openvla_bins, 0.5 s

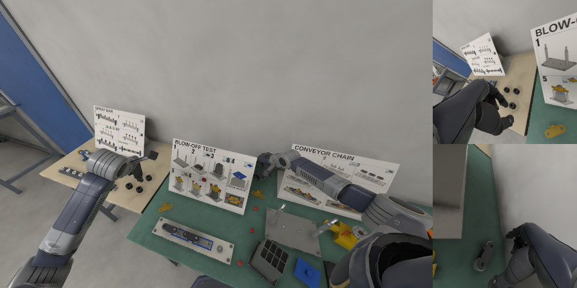R 260 139 813, 18 64 75, -57 -55 61, 63, tips 15 -6 125, 15 100 126, 6 44 74, -10 41 66, -22 39 60. L -309 132 588, 0 74 67, 42 61 -67, 8, tips 15 -30 124, 16 -63 125, 7 -43 74, -10 -40 66, -22 -39 60. Base. Camera 736, 0 -74 -68

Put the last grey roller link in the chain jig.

133 141 146 129 132 126 167 128 128 128 128 128 128 128 128 128 128 128 128 128 128 128 128 128 128 128 128 128 20 128 128 128 128 128 128 128 128 128 128 128 128 128 128 128 128 128 128
